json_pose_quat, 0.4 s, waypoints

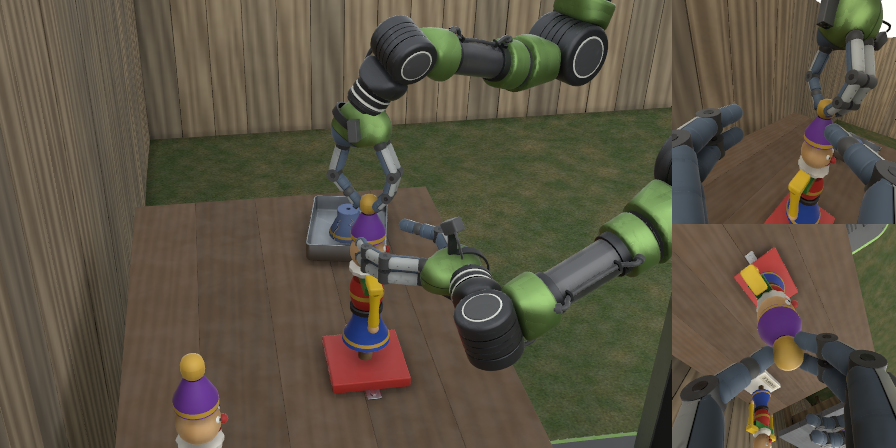R 557 1 323, -6 22 -97, -90 42 15, 17, tips 0 -16 143, 12 18 145, -12 19 146. L 550 120 326, 62 -79 0, -79 -62 0, 75, tips 0 47 145, 12 -46 147, -12 -46 147. Base. Camera 774 1148 991, -12 -84 -52, -99 14 0
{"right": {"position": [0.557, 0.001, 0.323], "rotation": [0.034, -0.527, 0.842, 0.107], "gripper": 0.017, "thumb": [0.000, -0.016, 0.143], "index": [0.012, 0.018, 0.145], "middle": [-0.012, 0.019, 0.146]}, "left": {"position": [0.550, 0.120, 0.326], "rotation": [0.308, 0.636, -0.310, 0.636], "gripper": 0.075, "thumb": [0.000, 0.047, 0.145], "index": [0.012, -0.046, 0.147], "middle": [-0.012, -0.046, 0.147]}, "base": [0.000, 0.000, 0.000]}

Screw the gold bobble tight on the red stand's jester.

{"right": {"position": [0.555, 0.002, 0.323], "rotation": [0.079, -0.109, 0.988, 0.079], "gripper": 0.002, "thumb": [0.000, 0.005, 0.133], "index": [0.012, -0.001, 0.138], "middle": [-0.012, -0.001, 0.138]}, "left": {"position": [0.549, 0.121, 0.327], "gripper": 0.076}}
